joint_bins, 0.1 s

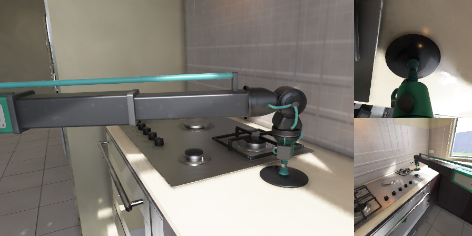R joints 71 91 267 252 0 -90 -65, 375 -947 10, 0 -1 -100, -10 -100 1, 40. Torso joints 592. Camera -312 -927 336, 90 36 -25, 36 -93 -4

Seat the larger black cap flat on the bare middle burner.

128 127 128 128 128 129 128 0 128
